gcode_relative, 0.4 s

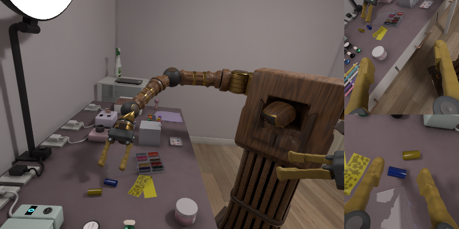R 644 -361 73, 61 41 -68, 55 -84 -1, 58. L 431 87 223, -1 -90 -44, -100 1 0, 100. Camera 939 115 464, -73 -60 -34, -66 74 11

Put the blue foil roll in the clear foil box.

T1 G91 G1 X0.5 Y0.1 Z-0.7
